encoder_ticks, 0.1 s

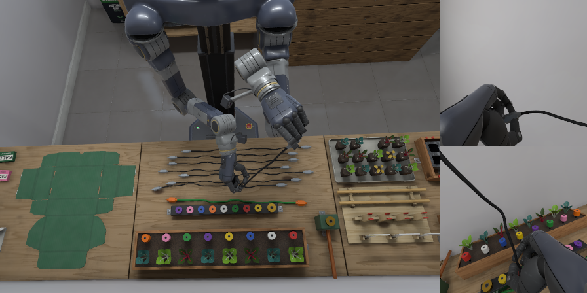R joints -44 24 3 94 -30 -67 92, 537 97 187, 43 61 -66, 81 -58 0, 0, tips 18 38 106, 19 56 108, 6 43 74, -10 40 66, -21 39 60. L joints 1 66 -25 115 -32 -101 0, 529 207 544, 65 52 -55, -65 1 -76, 3, tips 17 -33 107, 18 -57 108, 6 -45 63, -10 -43 56, -22 -42 51. Torso joints 658. Base. Camera 760 55 1143, -37 -4 -93, 2 100 -5
1549,2316,2078,3123,1707,1287,3097,0,18,38,106,19,56,108,6,43,74,-10,40,66,-21,39,60,2063,2803,1760,3358,1682,901,2045,3,17,-33,107,18,-57,108,6,-45,63,-10,-43,56,-22,-42,51,658,0,0,2048

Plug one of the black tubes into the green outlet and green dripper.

1549,2316,2078,3123,1707,1287,3097,0,18,38,106,18,57,108,6,43,74,-10,40,66,-21,39,59,2063,2803,1760,3358,1682,901,2045,0,18,-39,104,19,-51,105,6,-45,63,-11,-44,56,-22,-41,51,658,0,0,2048
